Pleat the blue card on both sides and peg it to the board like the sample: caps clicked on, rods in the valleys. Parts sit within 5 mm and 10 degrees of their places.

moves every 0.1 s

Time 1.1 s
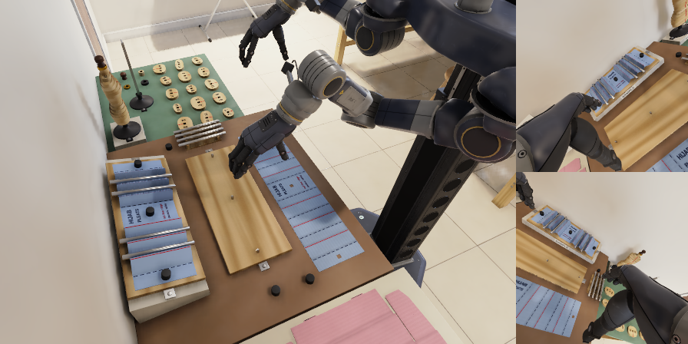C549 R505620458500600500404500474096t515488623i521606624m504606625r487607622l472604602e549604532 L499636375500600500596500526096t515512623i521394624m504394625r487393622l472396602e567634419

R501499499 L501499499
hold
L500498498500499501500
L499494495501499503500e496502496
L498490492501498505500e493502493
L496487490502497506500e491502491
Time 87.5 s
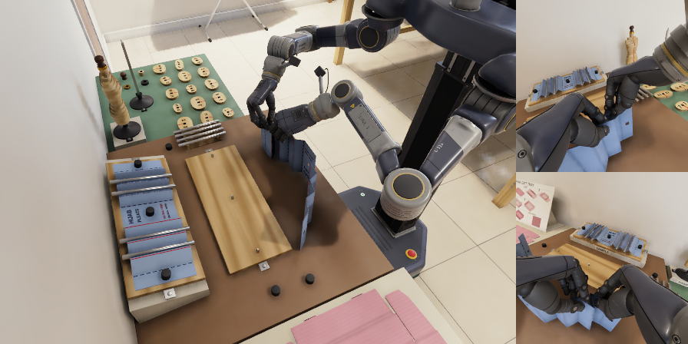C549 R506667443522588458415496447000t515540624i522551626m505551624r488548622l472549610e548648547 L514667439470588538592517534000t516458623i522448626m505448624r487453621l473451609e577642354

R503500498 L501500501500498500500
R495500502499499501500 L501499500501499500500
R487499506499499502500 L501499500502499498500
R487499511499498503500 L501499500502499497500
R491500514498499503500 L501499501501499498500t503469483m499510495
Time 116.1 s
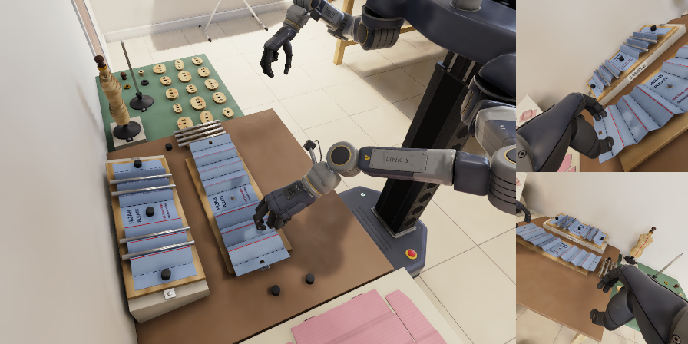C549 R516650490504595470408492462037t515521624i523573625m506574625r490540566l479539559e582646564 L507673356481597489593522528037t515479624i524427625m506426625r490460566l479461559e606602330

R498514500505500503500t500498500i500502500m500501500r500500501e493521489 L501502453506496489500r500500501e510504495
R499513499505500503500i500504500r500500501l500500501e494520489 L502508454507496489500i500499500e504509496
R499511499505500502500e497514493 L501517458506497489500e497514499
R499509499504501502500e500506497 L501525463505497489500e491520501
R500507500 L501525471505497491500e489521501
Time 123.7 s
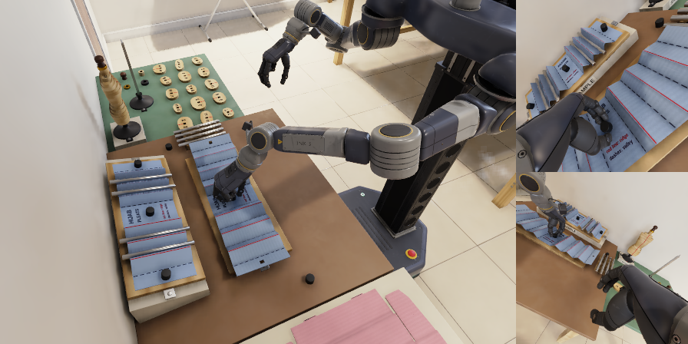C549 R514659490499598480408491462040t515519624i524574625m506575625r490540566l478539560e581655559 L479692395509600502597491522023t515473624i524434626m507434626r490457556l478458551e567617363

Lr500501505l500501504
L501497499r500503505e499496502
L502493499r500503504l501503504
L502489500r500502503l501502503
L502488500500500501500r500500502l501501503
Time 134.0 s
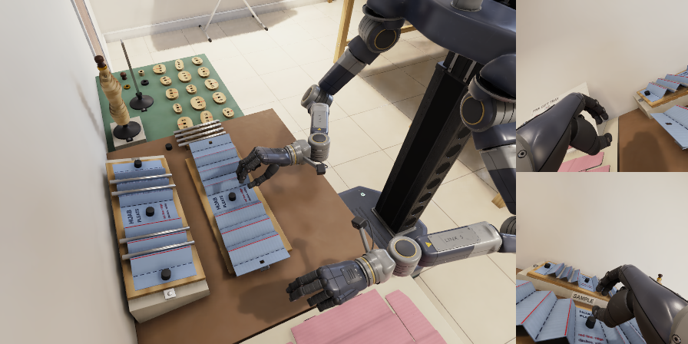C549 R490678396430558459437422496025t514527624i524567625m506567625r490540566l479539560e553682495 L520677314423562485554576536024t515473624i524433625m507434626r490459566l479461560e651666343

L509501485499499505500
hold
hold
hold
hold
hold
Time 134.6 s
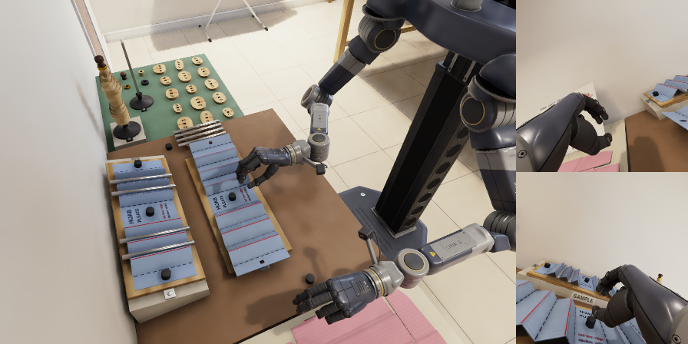C549 R490678396430559459437422496025t514527624i524567625m506567625r490540566l479539560e553682495 L522677310421559483551578536024t515473624i524433625m507434626r490459566l479461560e650673350

L500498503
R500499502 L500498503
hold
hold
hold
B499498500
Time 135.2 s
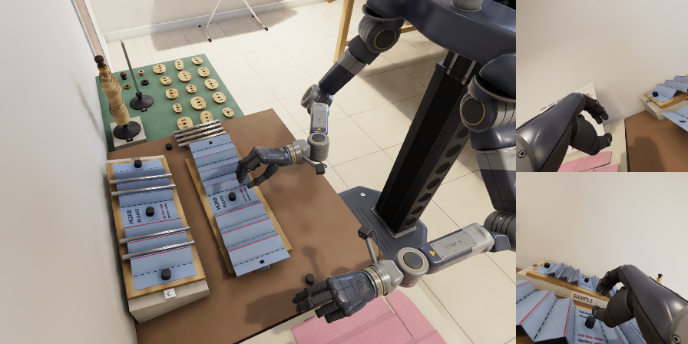C549 R490678396430559459437422496025t514527624i524567625m506567625r490540566l479539560e553682496 L522677310421559483551578536024t515473624i524433625m507434626r490459566l479461560e650673350

B496490500
B492477500
L500497505499500500500 B488464500
B484454500
B481448500
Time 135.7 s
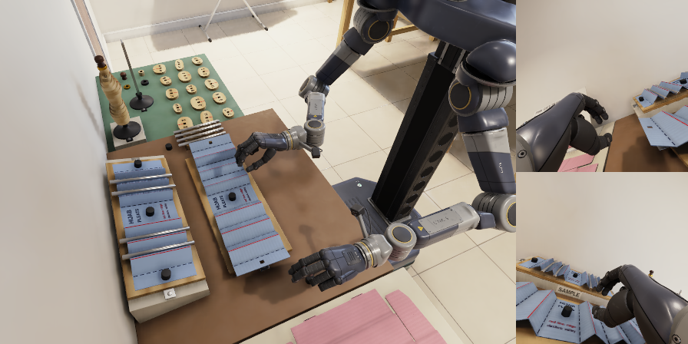C549 R489678415430559459437422496025t514527624i524567625m506567625r490540566l479539560e553682512 L521677329421559483551578536024t515473624i524433625m507434626r490459566l479461560e649673365

B480445501
B481446501
B483450500
B485458500
B489468500
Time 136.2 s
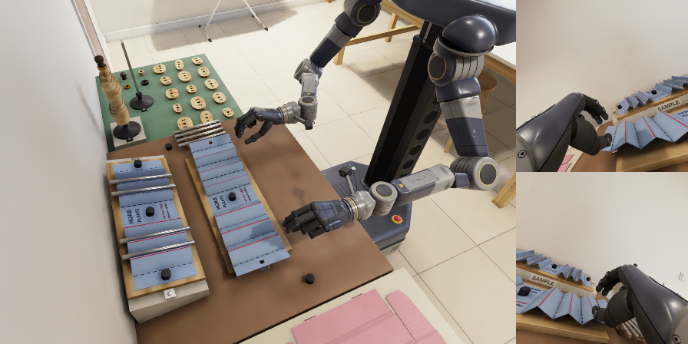C549 R487678444430558459437422496025t514527624i524567625m506567625r490540566l479539560e551682541 L519677358421559483551578536024t515473624i524433625m507434626r490459566l479461560e648673395

B493480500
hold
hold
hold
hold
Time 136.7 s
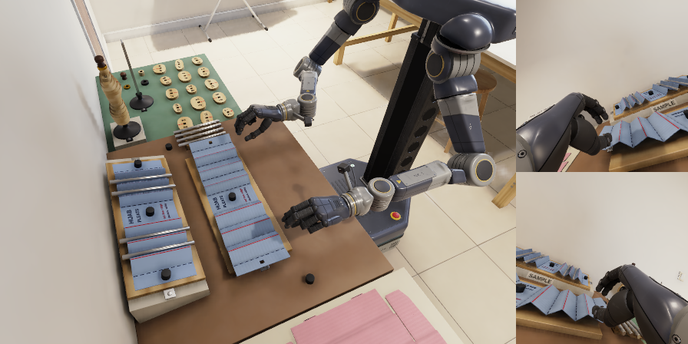C549 R487678446430559459437422496025t514527624i524567625m506567625r490540566l479539560e550682546 L519677360421559483551578536024t515473624i524433625m507434626r490459566l479461560e647673401

hold
hold
hold
hold
hold
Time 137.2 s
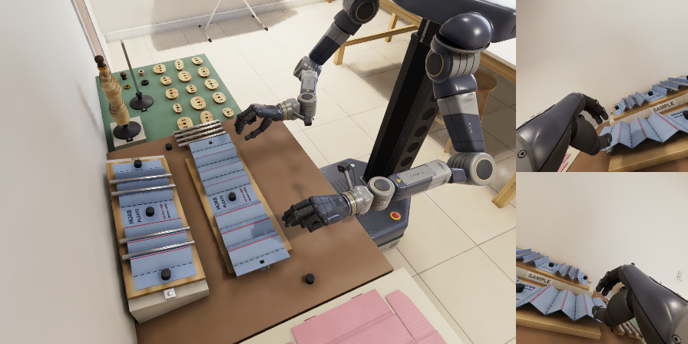C549 R487678447430559459437422496025t514527624i524567625m506567625r490540566l479539560e550682546 L519677361421559483551578536024t515473624i524433625m507434626r490459566l479461560e647673401

hold
R497510501 L497509501
R493521500 L494520500
R492524500 L493523500
R494520500 L495519500
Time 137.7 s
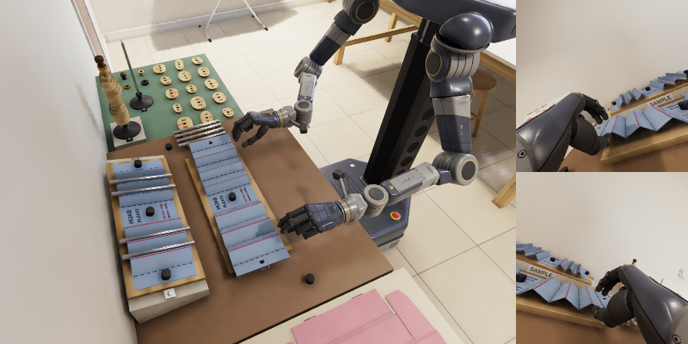C549 R484687446430559459437422496025t514527624i524567625m506567625r490540566l479539560e551682546 L517685361421559483551578536024t515473624i524433625m507434626r490459566l479461560e642680408

R497511500 L498511500
R500502501
hold
hold
hold
R492500499 L493500498
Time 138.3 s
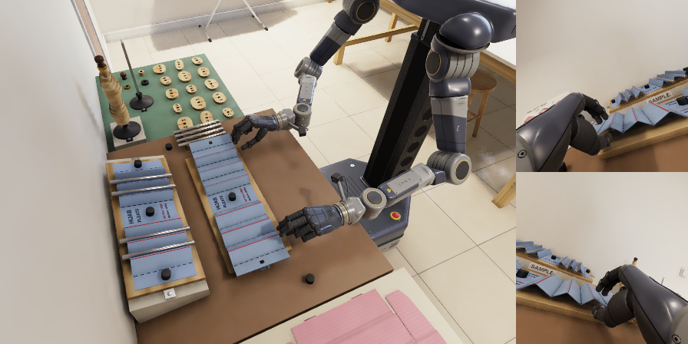C549 R484688446430559459437422496025t514527624i524567625m506567625r490540566l479539560e551682546 L516687360421559483551578536024t515473624i524433625m507434626r490459566l479461560e640682411

R484501496 L485501495
R483501495 L484500495
R486500496 L487499496
R493499498 L493498498500499500500
hold
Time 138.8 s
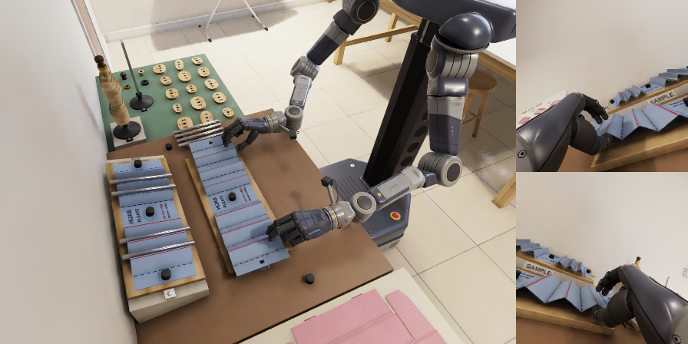C549 R476689444430559459437422496025t514527624i524567625m506567625r490540566l479539560e547679543 L509688358421559483551578536024t515473624i524433625m507434626r490459566l479461560e633681409

L501498502500500500500
L501499502
hold
Rt501506500i500496500m500495500 Lt500495500i499506500m500506500
L501499500
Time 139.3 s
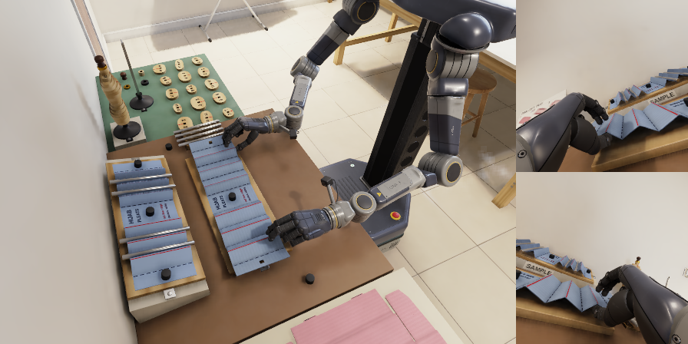C549 R477689444430559459437422496020t515529624i524565625m506564625r490540566l479539560e547679543 L509688358421559483551578536019t515471624i524436626m507436626r490459566l479461560e633681409

R500500502i500495500m500495500 Li500506500m500506499
R499500503t500504500i500495500m500495500 L501499499t500496500i500506500m500506499
R498500503t500504500i500495500m500495500 L500500498t500496500i500506500m500506500
R498500503t500504500i500495500m500495500 L500500498t500496500i500506500
Rt500504500i500495500m500495500 L500499498t500496500i500506500m500505500
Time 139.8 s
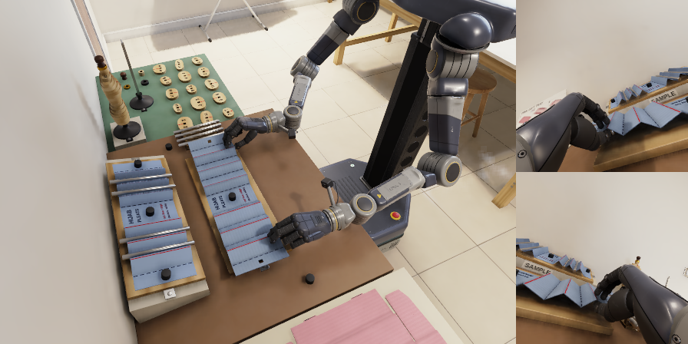C549 R476689445430559459437422496007t515535625i524557625m506557625r490540566l479539560e547680543 L509688356421559483551578536006t515466625i524445626m507444626r490459566l479461560e632681409

R499499502t499500500i500495500m500495500 L501499499t500496499i500503499m500502499l500500499
R499499502i500495500m500501500 L501499499t501488496i499505497m499505497r500500498l501499498
R499500502t500508498i499498499m500497498 Lt502480492i498507496m499508495r500500497l501500497
R500499501499500499500t502517495i498496498m499495497r500500497l500500498 L500499501501500500500t502480492i498508496m499509495r500500497l501500497
R501497498495499497500t503523491i498494496m499491495l501500497e496497499 L499498505506499502500t502480493i498508497m499510495r500500497l501500497
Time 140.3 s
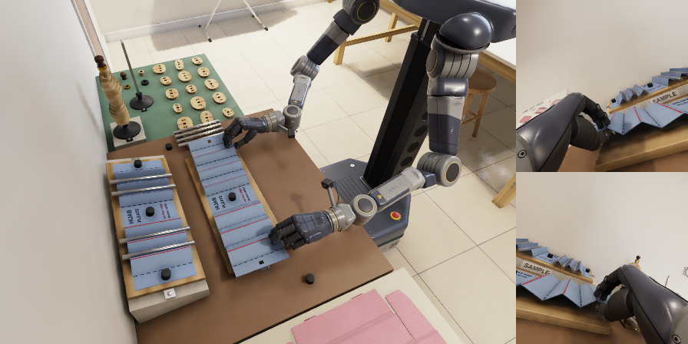C549 R475689445431559458437423497005t515536625i523555625m506556625r490540564l479539558e547680544 L509688356421559484550578538003t515464624i524447625m506445625r490459563l479461557e632681409

R501495495491499496500i498492496m499490495r500500497 L498497509511499504500t502481493r500500497
R501496493487499495500t502520492r500500497l501501497 L498498511513499505500r500500497l500500498
R502498492485498494500r500500497 L498499511515499506500r500500497l500500498
R502500491485498493500t502519493r500500497l500500498 L498500512516499506500
R502501491486498494500r500500497l500500498 L498500512515499505500r500499497l500499498
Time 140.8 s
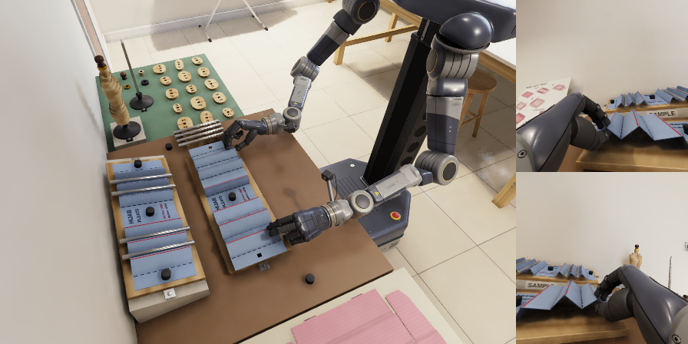C549 R476688439437551442430431515004t515537624i523554625m506556625r490540560l479540554e547679542 L508687362414552497540570559003t515464624i524447625m506445625r490460559l479461554e632683412

R502501493489498495500 L498500510513500504500
R501501495492499495500r500501497l500501498 L498501508510500503500
R501500497495499497500 L499501505505500502500r499499499l500499499
R500499500
Rr499501499l500501499
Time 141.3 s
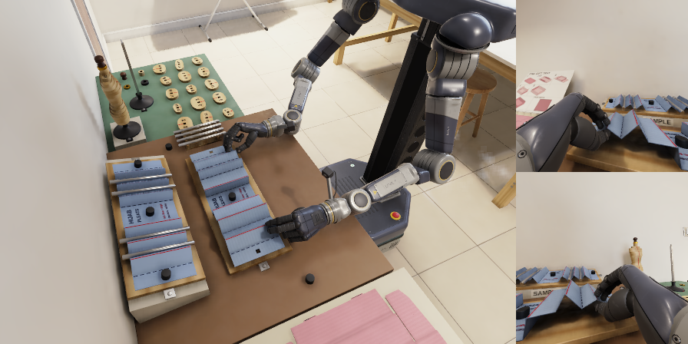C549 R477688437439547436427436522003t515537624i523554625m506556625r490541557l479541552e547679540 L507687364412547502536565568003t515464624i524447625m506445625r490458556l478459552e631685415

Lr500499499l500499499
hold
Rt501519493r500502499
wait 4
R500500500
L499500500
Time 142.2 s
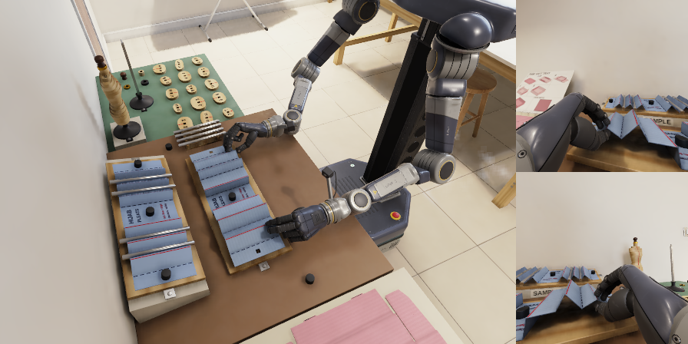C549 R477688437439547436427436522003t515537624i523554625m506556625r490543556l478542551e547679540 L507687364412547502536565567003t515464624i524447625m506445625r490457556l478458551e631685415

R500500500
hold
hold
R501500499 L499501504
R503501498 L499502507
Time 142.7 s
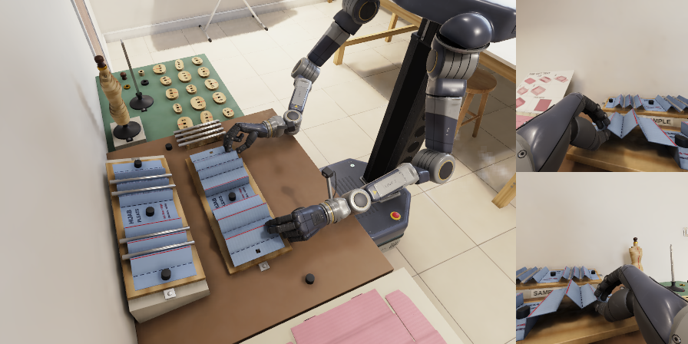C549 R477688437439547436427436522003t515537624i523555625m506556625r490543556l478542551e547679539 L507688365412547502536565567003t515464624i524447625m506445625r490457556l478458551e631685415

R503502498 L499503507
R502503500 L500503504
R502504501 L501503502
R501505501 L501504501
R501505500 L501505501
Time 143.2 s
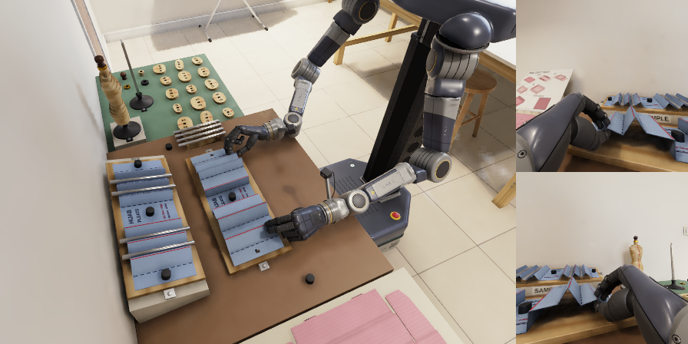C549 R477690436439547436427436522003t515537624i523555625m506556625r490543556l478542551e548680539 L507690366412547502536565567003t515464624i524447625m506445625r490457556l478458551e630686418

R501505501 L501505501
L500503501
R501501501 L500501501
Ri499492497m499488494
R501500501
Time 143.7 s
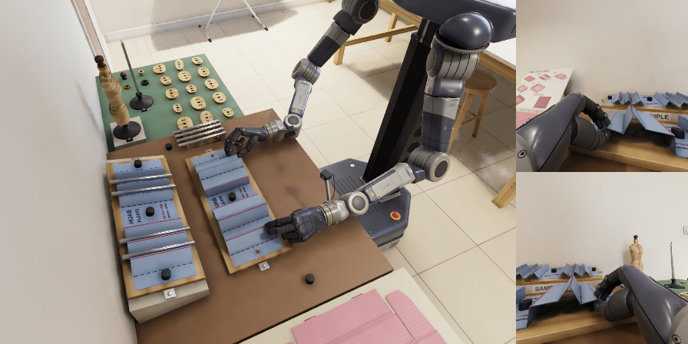C549 R477692436439547436427435522003t515537624i524555625m506556625r490543556l478542551e548680539 L507691366412547502536565567003t515464624i524447625m506445625r490457556l478458551e630687419

hold
hold
hold
Rt500509497i499496499m500494497 Lt501490497i499504498m500506497
Rt501500500i499500500m500499500 Lt501500500i500501500m500501500
Rt500499500i500501500m500502500 Lt500502500i500499500m500498500
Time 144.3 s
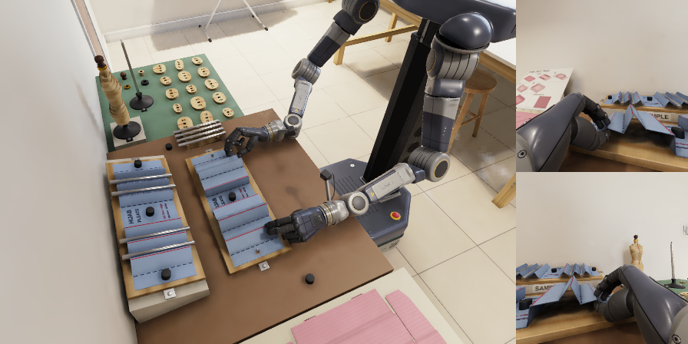C549 R477692436440547436427436522005t515535624i524556625m506556625r490543556l478542551e548680539 L507692366412547502536564567005t515465624i524446625m506445625r490457556l478458551e630687419

Rt500498500i500503500m500503500 Lt500503500i500497500m500497500
Rt500497500i501504500m500505500 Lt500503500i500496500m500495500
Rt500492500i500509500m500509500r500499502l500499502 Lt500507500i500489500m500491500r500501502l500501501
Rt500485500i500518500m500515500r500497503l500499504 Lt500515500i500481500m500484500r500502506l501503503
Ri500514500r500499505l500499503 Lt500511500i500485500r500501505l500501504
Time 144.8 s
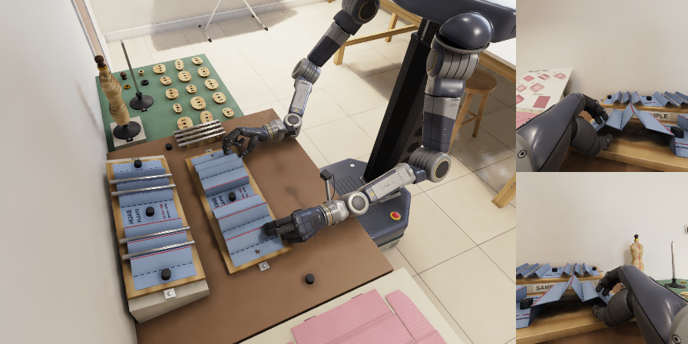C549 R477692436440548436426436521029t515526624i524570625m506570625r490541558l478540554e548680539 L507691366412548502537564567030t515476624i524430625m506431625r490459559l478460553e630686418

Ri500508500r500499503l501498503 Lr500501503l501501503
Rt499493500r500501504l501498503 Lt499505500r500500502l500499504
Rt499493501r500500504l501499503 Lt499505501r500500502l501501504
Rt499492501 Lt499506501r500500502l501501504
Rt498492501r500500502l500500502 Lr500500502
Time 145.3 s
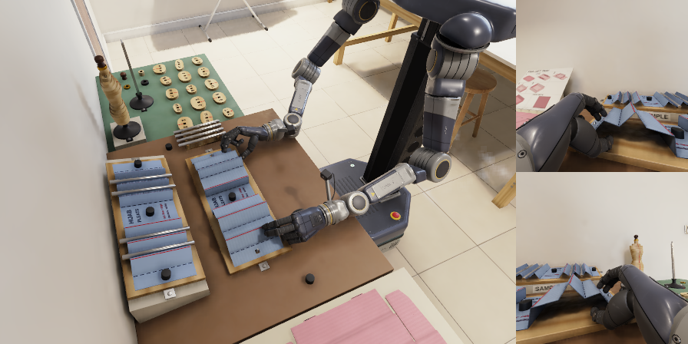C549 R477691437440548436426436521037t516522624i524574625m506574625r490541564l479539558e548680539 L507691366412548502537564567037t516478624i524426625m506426625r490459563l479461559e630686418

Rt498491501r500500502 Lt499507501r500500502
Rr500499501 Lr500500502e502498496
Rt498491501r500499501 L500501502t498507500
R504501501t497491500 L503501503t498507500r500500501
R514499505t497490500 L513498507t497508500
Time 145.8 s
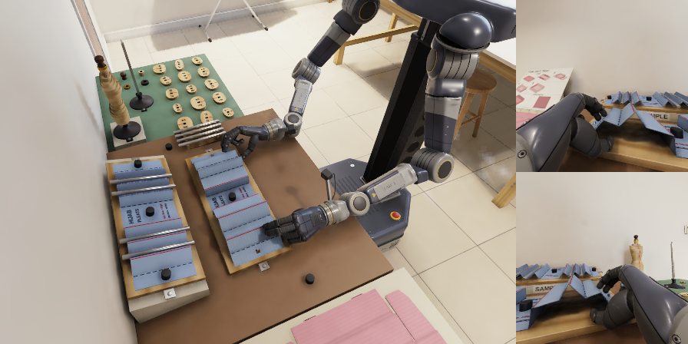C549 R478691437440548436426436521039t516520624i524574625m506574625r490540566l478539559e548680539 L508691367412548502537564567038t516479624i524425625m506426625r490459565l479461559e631686417

R523497511501500499500 L524495511500500499500
R521494517503500498500e513510518 L528491513500500497500
R511491523505500496500t497494501e512507520 L526489513499500494500
R495491531508499492500t500504500e509504523 L525490514499501488500t501497500
R482493538512499489500t501507500e501499524 L525492515499501483500t501495500e537451448
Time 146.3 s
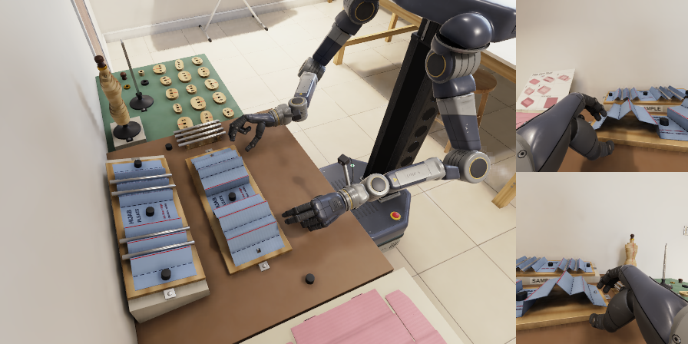C549 R483688450446560441420442515045t514514625i524574625m506574625r490540566l478539559e555684549 L523687373419559502545559567044t514485624i524426625m506426625r490459566l479461559e650678408

R477493540513498488500e492494523 L526494515498501481500e528443449
R477492540513498487500t501503500e483487523 L525494516498502481500t501497500e518436452
R478493540513498487500e477481522 L524493515498501481500
R479494539514498487500e474477522 L524492515498501481500
R479495539514498487500e473474520 L524493516498501481500
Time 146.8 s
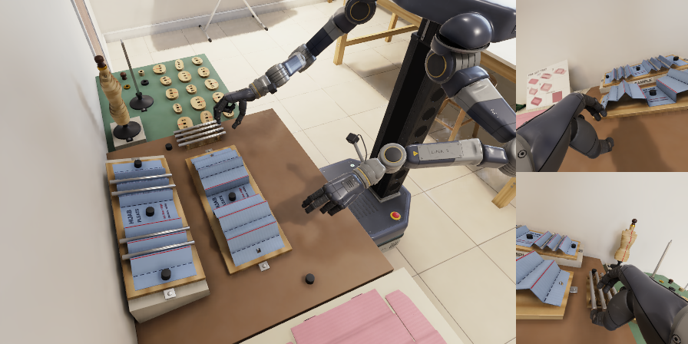C549 R471685472465584458408461499041t515519624i524574625m506574625r490540566l478539559e546677562 L538685381446584500564542564040t515481624i524426625m506426625r490459566l479461559e659645385

R478494539514498487500e473471519 L524493515498501480500
R477494539513499487500e475469516 L523493515498502480500
R477495539513499487500e477469513 L523493515498501481500
R478495539513498487500e479469510 L523493516498501481500
R478494539513498487500e480469507 L523494515498501482500e483459498
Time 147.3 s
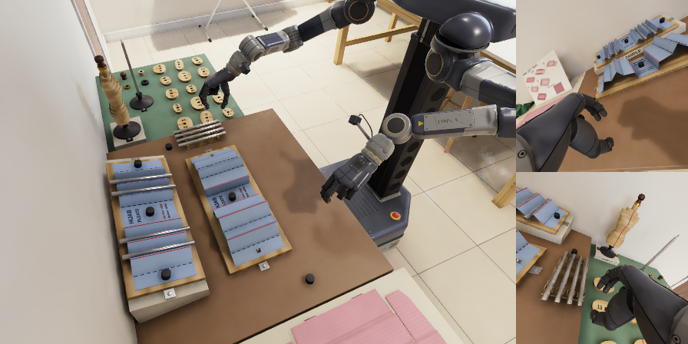C549 R459683495489597481401487489041t515519624i524574625m506574625r490540566l478539559e533660571 L552683389480598496577518562040t515481624i524426625m506426625r490459566l479461559e652612378

R478494539513499487500e481469503 L520495513499501484500e486470500
R479495537513499488500 L515496510500501488500e486476502
R482496531511499490500 L508497506500501493500
R486497524509499492500
R493497513505499496500 L500499500500500500500
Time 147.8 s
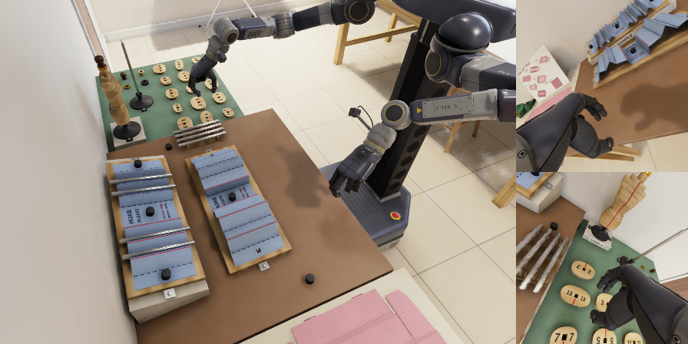C549 R449681512509600501401509487041t515519624i524574625m506574625r490540566l478539559e525646571 L558681392495600496579506561040t515481624i524426625m506426625r490459566l479461559e647601378

R499498504
hold
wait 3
R501500500 L501500500
hold
hold
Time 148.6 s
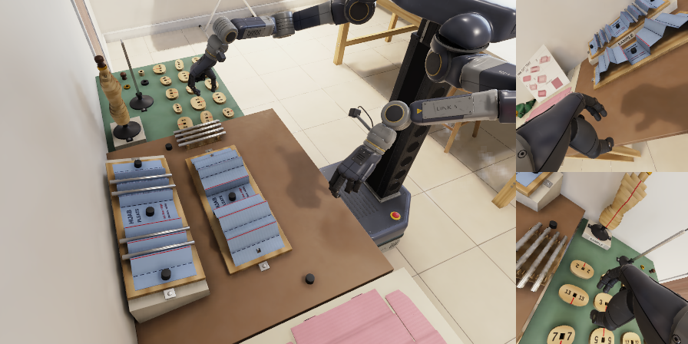C549 R449681512509600501401509487041t515519624i524574625m506574625r490540566l478539559e525646571 L558681392495600496579507561040t515481624i524426625m506426625r490459566l479461559e647601378

L501499500
Le502507499
Le505517498
Le508522497
Le506519498
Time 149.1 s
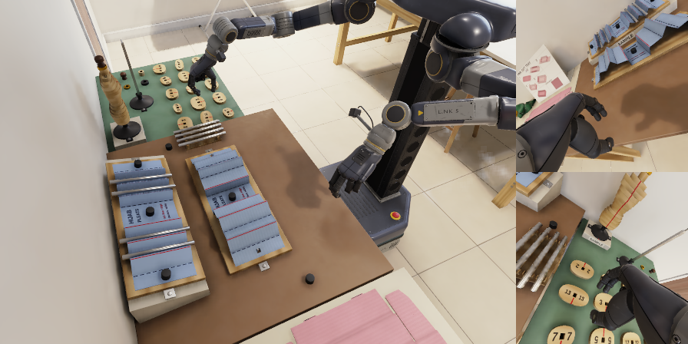C549 R449681512509600501401509487041t515519624i524574625m506574625r490540566l478539559e525646571 L558681392495600496579507561040t515481624i524426625m506426625r490459566l479461559e650607378

hold
hold
hold
B501501500
B506505500
B514514500
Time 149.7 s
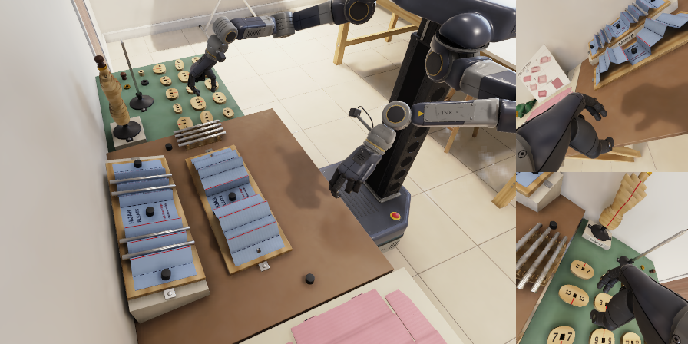C549 R449681512508600501401508487041t515519624i524574625m506574625r490540566l478539559e524646570 L558681391494600496579507561040t515481624i524426625m506426625r490459566l479461559e650609376

B523523500
B532531500
B538537500
B542540500
B544542501
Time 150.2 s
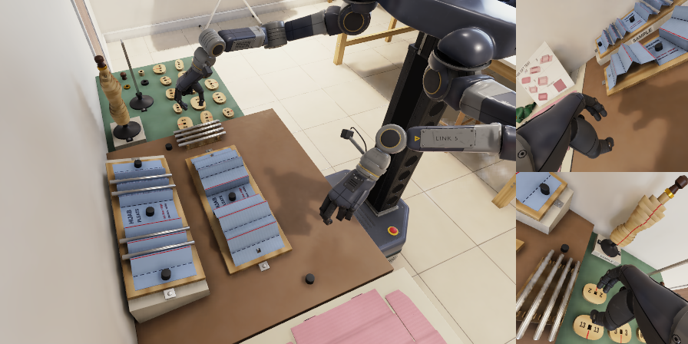C549 R439681488509600501401509487041t515519624i524574625m506574625r490540566l478539559e514646546 L547682367495600496579507561040t515481624i524426625m506426625r490459566l479461559e640609353

B544542501
B541540500
B536535500
B530529500
B523522500
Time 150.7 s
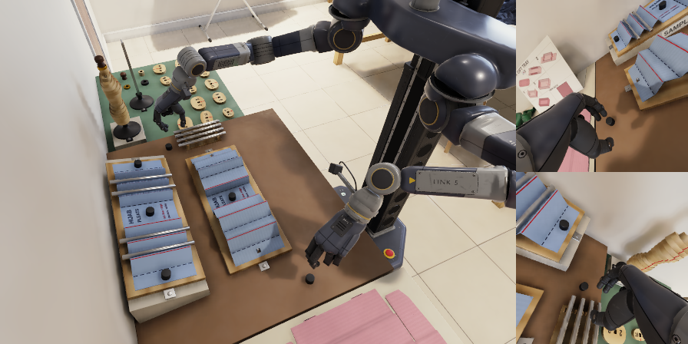C549 R427681460509600502401509486041t515519624i524574625m506574625r490540566l478539559e502646519 L536682339495600496579506561040t515481624i524426625m506426625r490459566l479461559e629609326

B514514500
hold
hold
hold
hold
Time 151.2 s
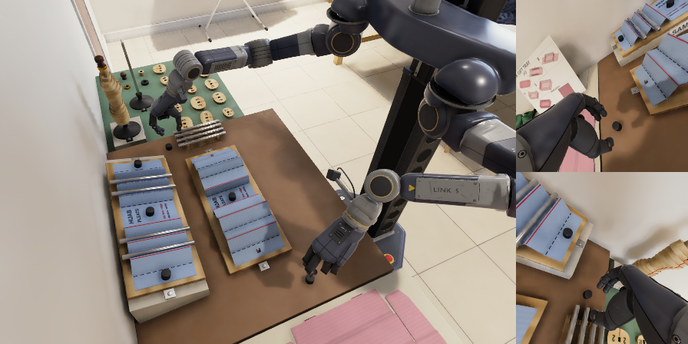C549 R425681457508600501401508487041t515519624i524574625m506574625r490540566l478539559e501646515 L534681336494600496579507561040t515481624i524426625m506426625r490459566l479461559e627609321

hold
hold
hold
hold
hold
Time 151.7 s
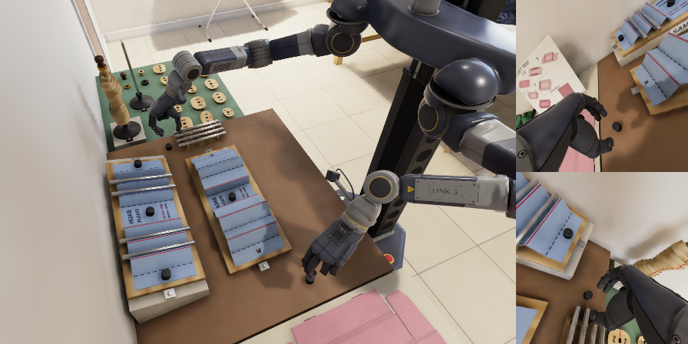C549 R425681456509600501401509486041t515519624i524574625m506574625r490540566l478539559e500646514 L534681335495600496579507561040t515481624i524426625m506426625r490459566l479461559e627609321

hold
R497505498 L498503499501505498500
R494511496 L495506497503510495500
R493512496 L494508496504512493500
R494509497 L493508496504513493500
